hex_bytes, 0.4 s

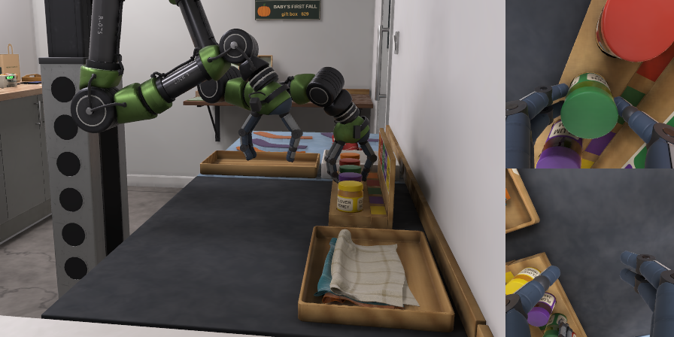R 38 237 1226, 0 100 0, -93 0 36, 72, tips 0 -45 145, 12 44 146, -12 44 147. L 244 330 1412, 0 100 0, 98 0 19, 51, tips 0 35 145, 12 -33 147, -12 -33 147. Base. Camera 399, 0 21 98, 100 0 0

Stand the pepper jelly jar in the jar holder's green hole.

8008008008008008006C08008008008008008008008008008008008008008008007E78008518008007B58008007B4801800800800
